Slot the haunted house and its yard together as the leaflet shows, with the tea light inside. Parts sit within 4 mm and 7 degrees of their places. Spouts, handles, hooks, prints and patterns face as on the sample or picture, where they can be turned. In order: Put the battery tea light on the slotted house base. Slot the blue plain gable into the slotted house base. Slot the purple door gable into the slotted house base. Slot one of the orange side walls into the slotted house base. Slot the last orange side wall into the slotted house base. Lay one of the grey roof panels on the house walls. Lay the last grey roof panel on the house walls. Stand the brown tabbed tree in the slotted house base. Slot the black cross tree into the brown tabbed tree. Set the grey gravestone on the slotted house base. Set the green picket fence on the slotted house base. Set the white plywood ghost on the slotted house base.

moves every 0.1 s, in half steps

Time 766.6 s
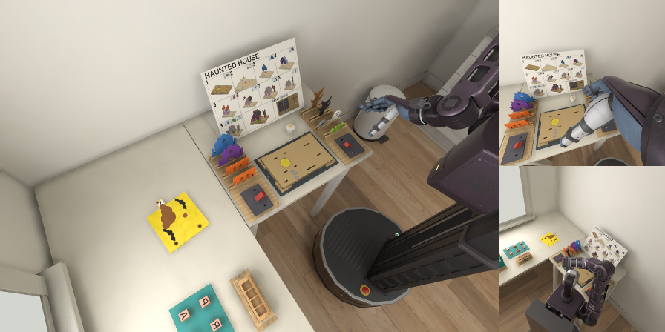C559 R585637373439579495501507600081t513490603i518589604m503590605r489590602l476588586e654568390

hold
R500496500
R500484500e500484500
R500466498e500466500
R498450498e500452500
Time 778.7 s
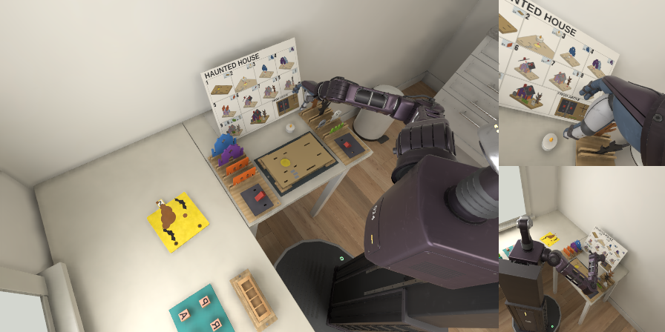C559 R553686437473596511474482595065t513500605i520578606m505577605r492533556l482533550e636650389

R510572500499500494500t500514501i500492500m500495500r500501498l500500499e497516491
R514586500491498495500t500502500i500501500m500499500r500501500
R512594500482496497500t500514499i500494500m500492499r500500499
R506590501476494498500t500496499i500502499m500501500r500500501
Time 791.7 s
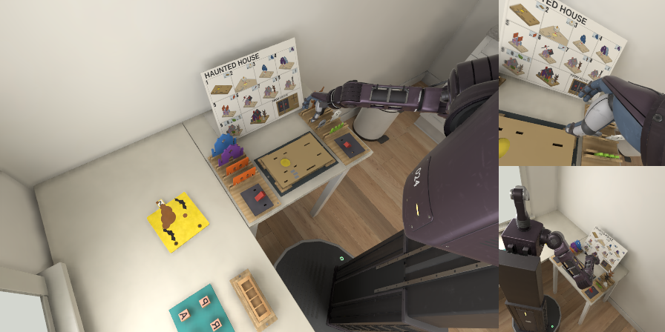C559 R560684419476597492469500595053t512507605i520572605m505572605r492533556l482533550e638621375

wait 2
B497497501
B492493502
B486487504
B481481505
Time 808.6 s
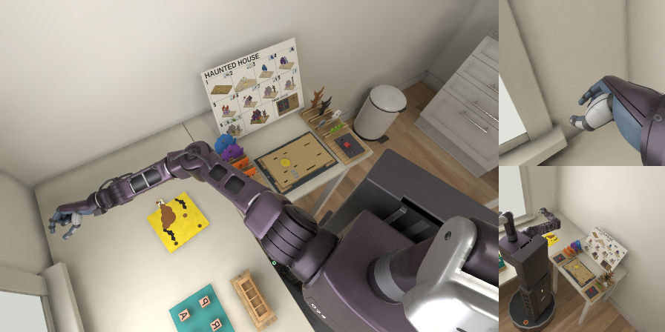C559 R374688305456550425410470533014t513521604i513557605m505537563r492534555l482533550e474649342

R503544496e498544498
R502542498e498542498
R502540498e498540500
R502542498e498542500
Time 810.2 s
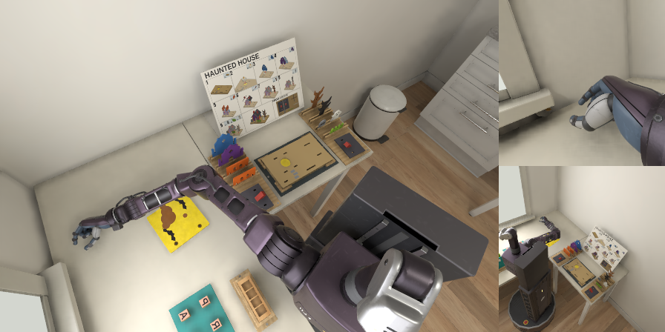C559 R374719304456550425410470533014t513521604i513557605m505537563r492534555l482533550e474680342

hold
hold
R499504496498498502500t500501500i500499500
R495508493495496503500t500506499i501494499m500500499r500500499l500500499
R488516488493492507500t500502500i500498500r500499500
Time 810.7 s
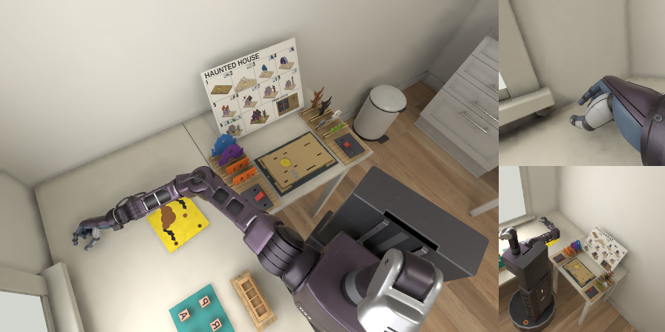C559 R373720304457549424410470532012t513522604i513556605m505536562r492534555l482533550e473680341

R484520483493490509500t500507498i501493498m500500498r500500499l500500499
R484516483495490509500t500501500i500499500m500500501r500500501
R492512487497494506500t500498501i500502501m500500501l500500501
R499506494498496502500i499504501
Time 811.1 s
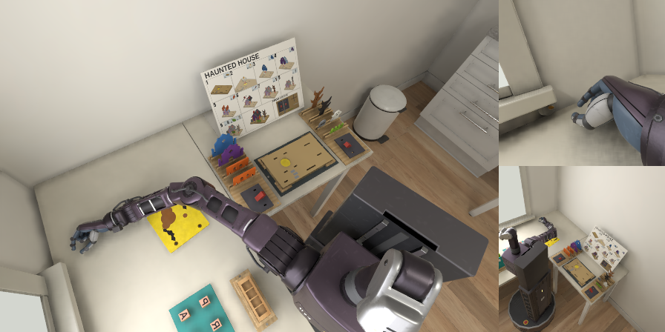C559 R370723301459543420410466528007t513525604i513553605m505536562r492534556l482533550e468684334

R503502496
R502500498
hold
hold
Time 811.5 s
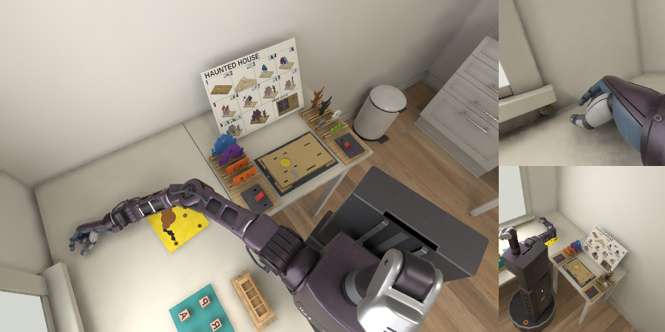C559 R370723301459543419410466527011t513523605i513555605m505537562r492534556l482533551e468684333

R500502490
R493502479502502500500
R487502466
R482502457
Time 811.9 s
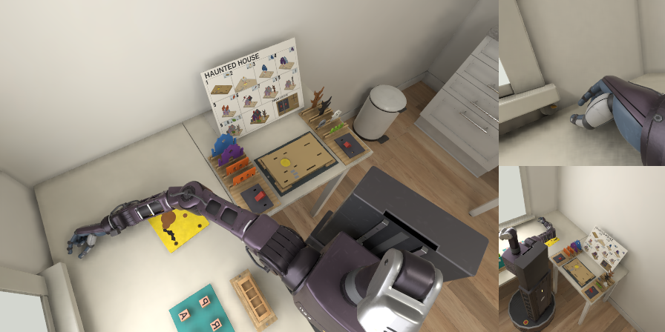C559 R369724299459543420410466528011t513523605i513555605m505537562r492534556l482533551e467686331

R481500455
R481500455
R485500463
R490500470
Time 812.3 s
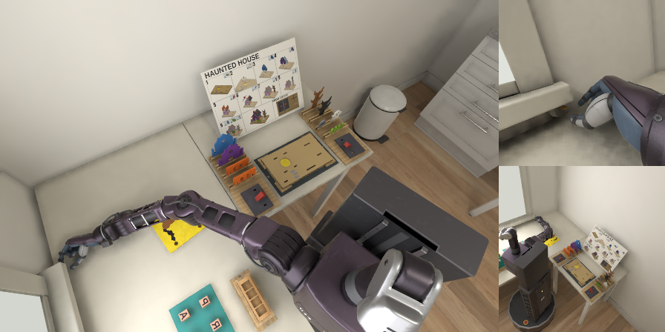C559 R365724290459543420410466528011t513523605i513555605m505537562r492534556l482533551e464689324

R494500483
R499498492
hold
hold
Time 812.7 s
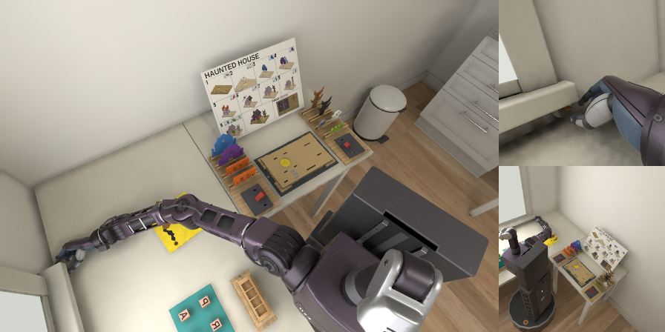C559 R363724287459543420410466528011t513523605i513555605m505537562r492534556l482533551e463689322

hold
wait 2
R504496501
hold
hold
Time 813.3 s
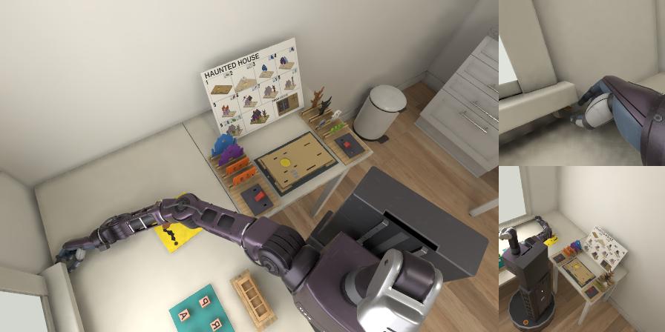C559 R363724288459543420410466528011t513523605i513555605m505537562r492534556l482533551e463689323

R502498500
hold
hold
R503498496
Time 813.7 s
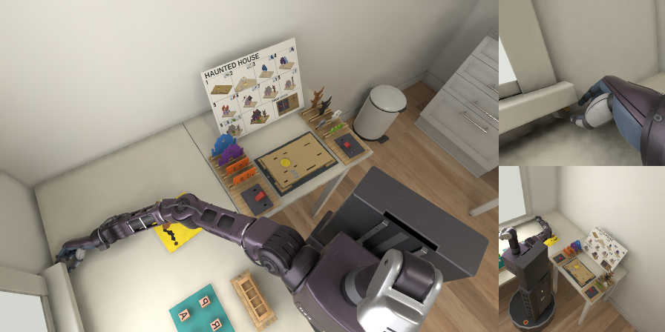C559 R363724288459543420410466528011t513523605i513555605m505537562r492534556l482533551e463689323

R501500492
R498500488
R498500488
R498498486
